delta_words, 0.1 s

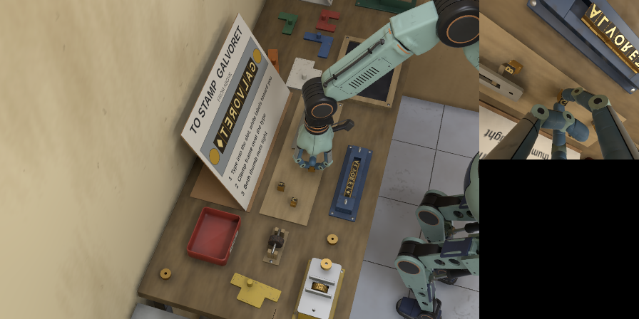R 161 1378 970, 1 100 0, -19 0 -98, 22, tips 0 29 103, 12 7 147, -13 7 147. Base. Camera 1422, -2 81 58, 100 2 0

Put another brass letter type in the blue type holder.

R right 16 up 24 away 3 cw 1 close 15i492499496m508499497
